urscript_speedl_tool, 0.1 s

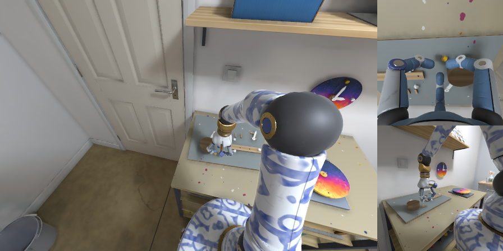R 153 624 390, 0 100 0, -74 0 67, 26, tips 0 -21 132, 18 10 132, -18 10 133. Base. Camera 685, 0 74 67, 100 0 0

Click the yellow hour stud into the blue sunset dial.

speedl(in_tool([0.003, 0.003, 0.009, 0.00, 0.00, 0.00]), a=5)
rq_move(209)
set_thumb([0.000, 0.000, 0.000])
set_index([0.000, 0.000, 0.000])
set_middle([0.000, 0.000, 0.000])
set_base([0.000, 0.000, 0.00])
